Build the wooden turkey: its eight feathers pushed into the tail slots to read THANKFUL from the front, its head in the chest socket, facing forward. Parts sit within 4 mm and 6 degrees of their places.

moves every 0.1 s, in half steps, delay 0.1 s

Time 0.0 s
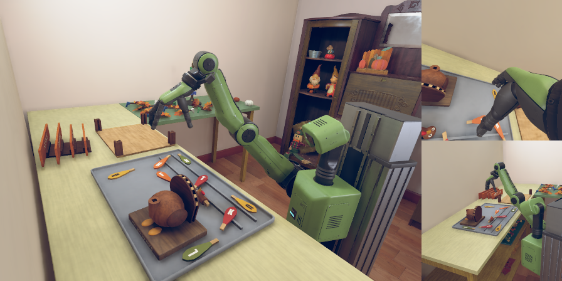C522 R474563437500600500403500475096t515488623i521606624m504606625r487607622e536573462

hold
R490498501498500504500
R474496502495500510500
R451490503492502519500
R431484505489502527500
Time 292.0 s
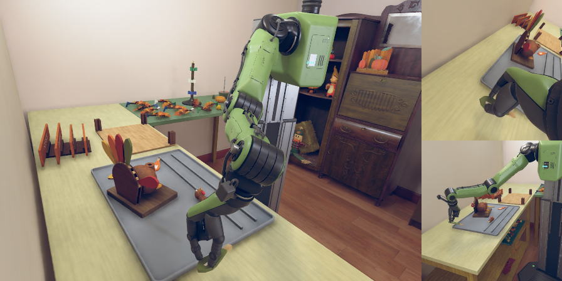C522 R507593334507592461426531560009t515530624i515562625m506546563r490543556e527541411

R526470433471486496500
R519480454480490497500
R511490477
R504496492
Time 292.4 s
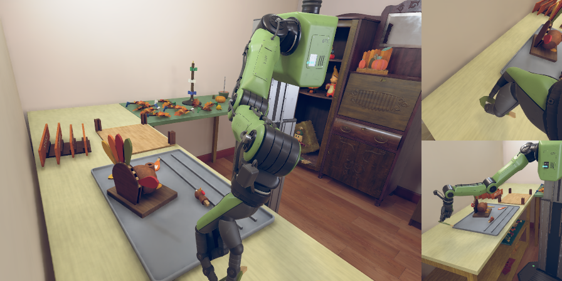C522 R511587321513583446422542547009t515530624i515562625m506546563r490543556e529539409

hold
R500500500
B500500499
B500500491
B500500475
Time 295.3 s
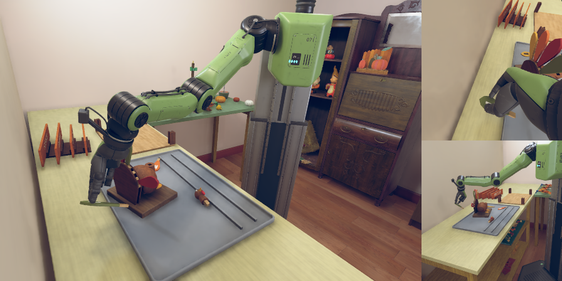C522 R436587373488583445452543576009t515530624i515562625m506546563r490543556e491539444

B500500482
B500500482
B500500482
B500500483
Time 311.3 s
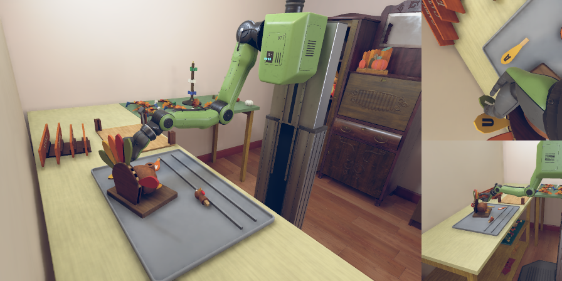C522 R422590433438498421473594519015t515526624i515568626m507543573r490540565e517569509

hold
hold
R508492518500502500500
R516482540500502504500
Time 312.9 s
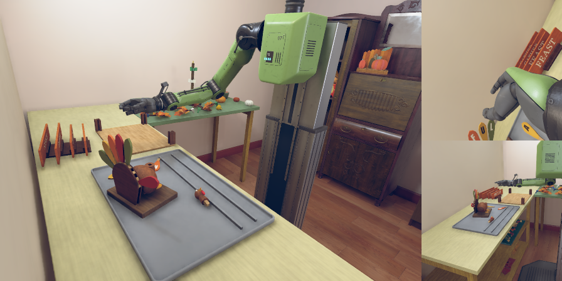C522 R426559484495500400400503505025t515519624i515575625m507544575r490541566e507550577

R490444560534462550500
R490442560534460548500
R492440558536458548500
R494440558536458546500
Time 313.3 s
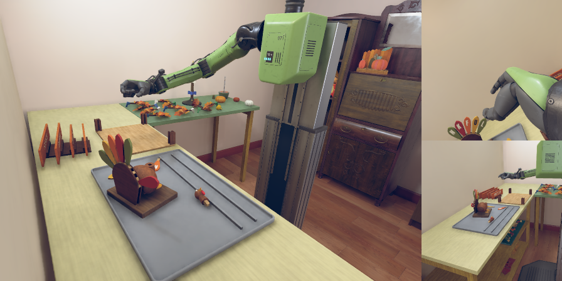C522 R425548497519528406408471473025t515519624i515575625m507544575r490541566e494524589

R494440556536458546500
R494440556536458544500
R494440554536458544500
R496440554536456542500
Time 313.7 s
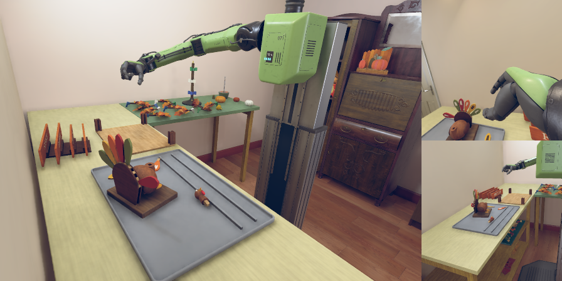C522 R423538508529556423431457442025t515519624i515575625m507544575r490541566e487504590

R496444550534456540500
R496450544530460536500
R496460534524468528500
R498472524518476518500
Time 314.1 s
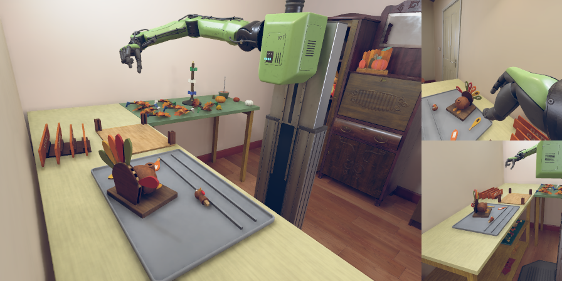C522 R422527520529582451467460414025t515519624i515575625m507544575r490541566e480478583

R500486512510486510500
hold
hold
hold
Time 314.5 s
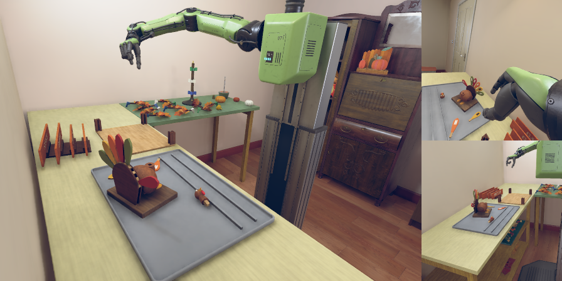C522 R422525522528585456475462411025t515519624i515575625m507544575r490541566e479475580

R500500500 B500500508
B500500521
R500500496 B500500538
B500500551
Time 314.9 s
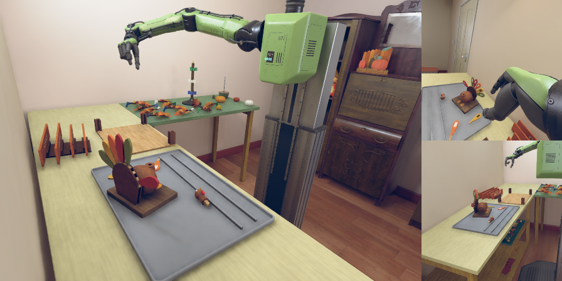C522 R421525513530585457479462410025t515519624i515575625m507544575r490541566e475475575

R500500494 B500500562
B500500568
R502498498 B500500572
B500500573
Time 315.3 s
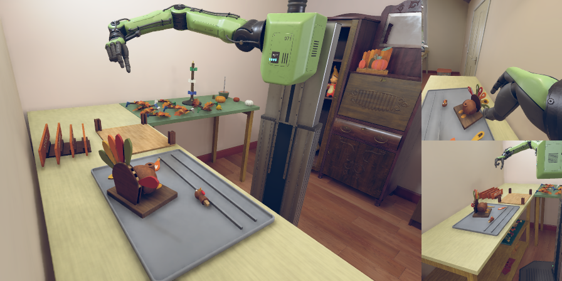C522 R423525481538585464497462407025t515519624i515575625m507544575r490541566e464475552

B500500570
R501500498 B500500562
B500500552
B500500540
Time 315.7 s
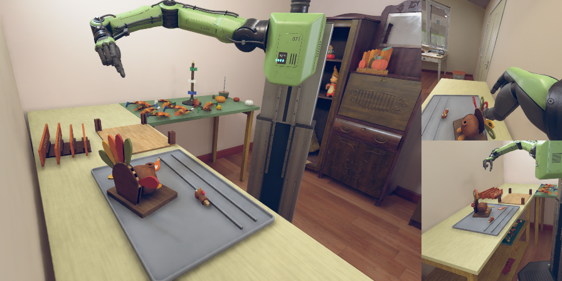C522 R431525450544585472515463408025t515519624i515575625m507544575r490541566e457475528

R500500504 B500500526
R498500504 B500500511
R498500504
hold
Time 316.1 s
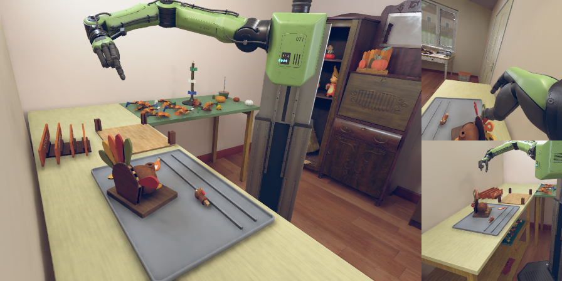C522 R434525443545585474519463409025t515519624i515575625m507544575r490541566e456475522

hold
hold
hold
R500502500
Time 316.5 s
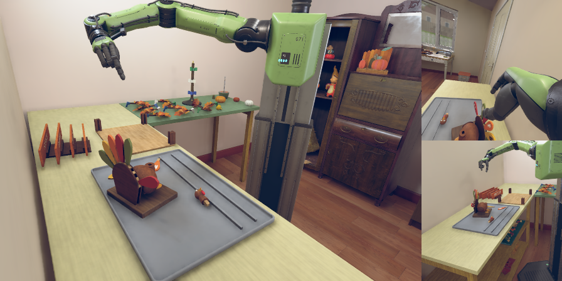C522 R434525444545585474519462409025t515519624i515575625m507544575r490541566e456475522

R500506500e500508500
R500514500e500516500
R500522500e500522500
R501530498e500530500
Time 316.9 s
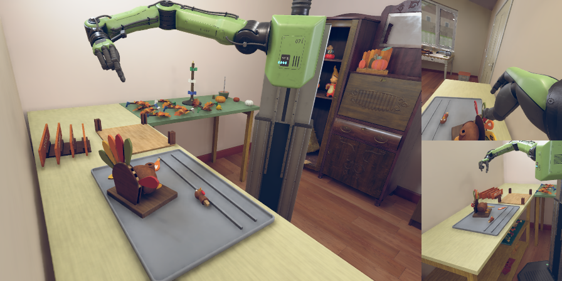C522 R433528444545585474519462409025t515519624i515575625m507544575r490541566e456478522

R501538498e500538500
R500544500e500544500
R500548500e500546500
R500556500e499550502
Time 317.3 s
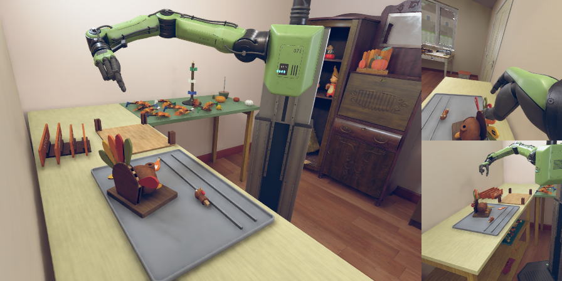C522 R434538444545585474519462409025t515519624i515575625m507544575r490541566e456487522

R500552500e500548500
R500548500e500546500
R501548498e500546500
R501546498e500546500
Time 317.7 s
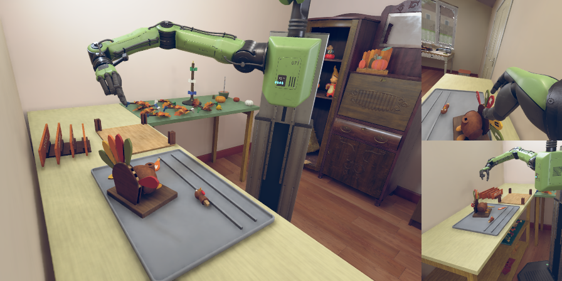C522 R434549444545585474519462409025t515519624i515575625m507544575r490541566e456498523

R500544500e500544500
R500544500e500544500
R500544500e500544500
R501546498e500544500
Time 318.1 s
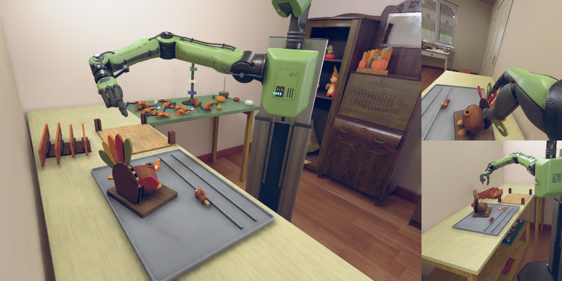C522 R434557444545585474519462409025t515519624i515575625m507544575r490541566e456505523

R501546498e500546500
R500546500e500546500
R500546500e500546500
R500546500e500546500
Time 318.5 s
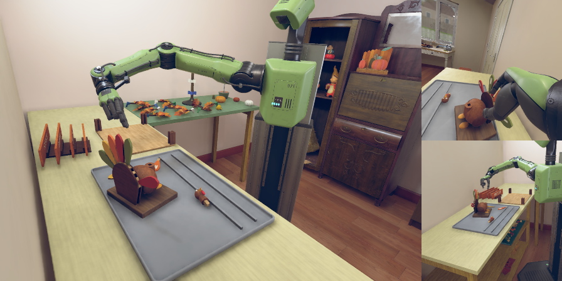C522 R434567444545585474519462409025t515519624i515575625m507544575r490541566e456515523

R500546500e500546500
R500546500e500546500
R498546499e500544500
R501544498e500544500
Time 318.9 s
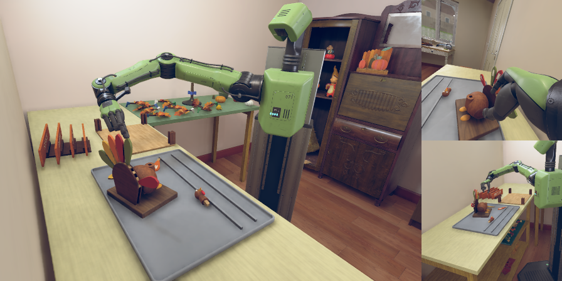C522 R434577444545585474519462409025t515519624i515575625m507544575r490541566e456525523

R501546498e500544500
R500548500e500546500
R500548500e500546500
R500546500e500546500
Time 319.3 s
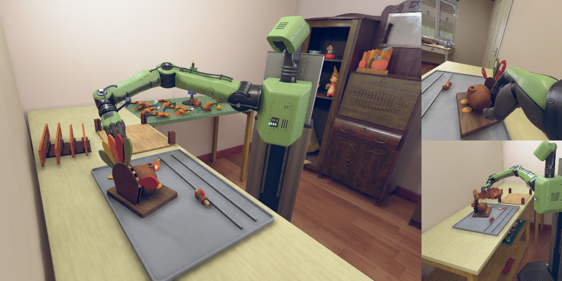C522 R434589444545585474519462409025t515519624i515575625m507544575r490541566e456538523

R501544498e500544500
R500546500e500544500
R500544500e500544500
R500544500e500544500
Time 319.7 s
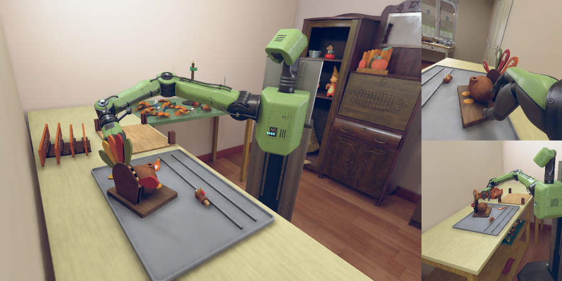C522 R434599444545585474519462409025t515519624i515575625m507544575r490541566e456547523

R498538499e500542500
R498530499e501538498
R501522498e500528500
R501516498e500516500
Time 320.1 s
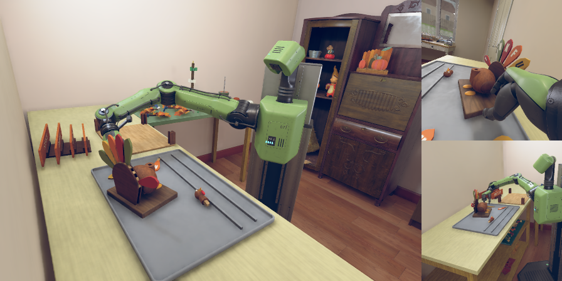C522 R433605444545585474519462409025t515519624i515575625m507544575r490541566e456555522

hold
hold
hold
R502502501
hold
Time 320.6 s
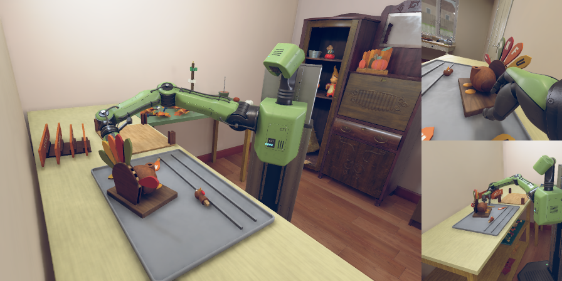C522 R433606444545585474519462409025t515519624i515575625m507544575r490541566e456556522

hold
R497496505502494505500
R493490514502486513500
R485480519505474525500
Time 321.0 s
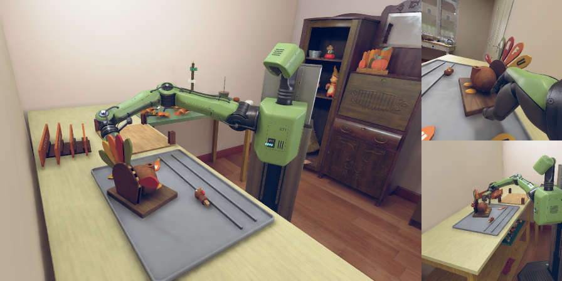C522 R433606445544586475521463410025t515519624i515575625m507544575r490541566e456556522

R478472520506462535500
R472466519510454541500
R467468516512450542500
R464492504513454539500
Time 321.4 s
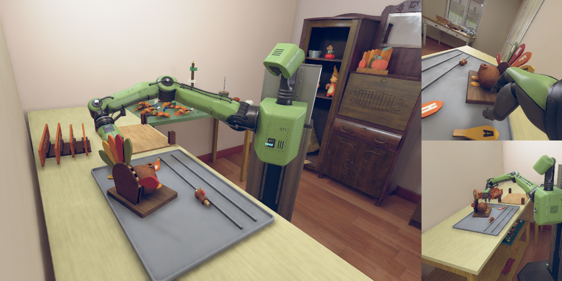C522 R427600450524597490555478419025t515519624i515575625m507544575r490541566e458545507

R464526490515464535500
R475548487512478524500
R488550493505490512500
R496534500
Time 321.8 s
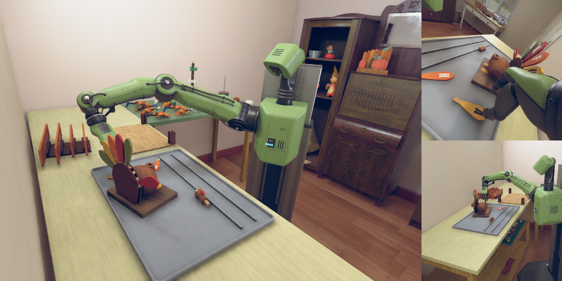C522 R420606449504600503575499434025t515519624i515575625m507544575r490541566e458546495

hold
R501502498
hold
hold
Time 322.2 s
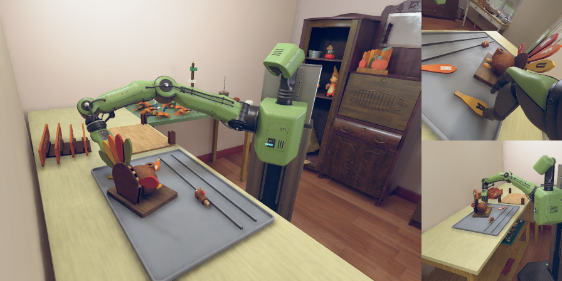C522 R420609449503600502575499434025t515519624i515575625m507544575r490541566e458546495

R495522504499504502500
R491542509
R492542507498504504500
R496530503
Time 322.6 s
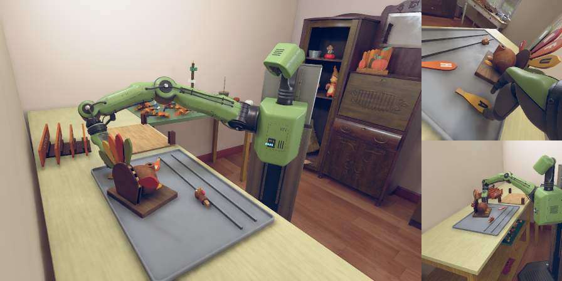C522 R419615450502600502574500432025t515519624i515575625m507544575r490541566e457548496

R500518500498500504500
R500512500t500505500i500496500
Rt500512500i500488500
Rt500512500i500488500
